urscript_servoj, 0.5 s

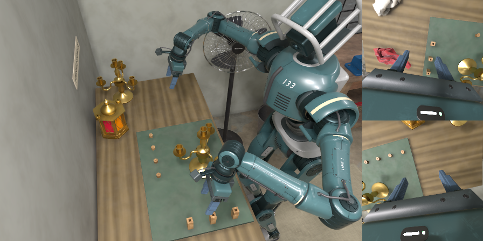R joints 100 61 -88 109 -98 90 49, 486 -294 277, 29 -7 -95, -3 -100 7, 80. L joints 85 64 -71 106 -104 94 32, 498 335 274, 31 7 -95, -11 -99 -11, 66. Torso joints 445. Base. Camera 652 745 1081, -14 -69 -72, -97 23 -3
servoj([1.7372, 1.0611, -1.5338, 1.9042, -1.7018, 1.5755, 0.8592]) # right
rq_move(69) # right
servoj([1.4809, 1.1110, -1.2330, 1.8467, -1.8075, 1.6358, 0.5632]) # left
rq_move(102) # left
set_torso([0.445])
set_base([0.000, 0.000, 0.0000])

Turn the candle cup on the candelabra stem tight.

servoj([1.7202, 1.1545, -1.5288, 1.8716, -1.7393, 1.5251, 0.6056]) # right
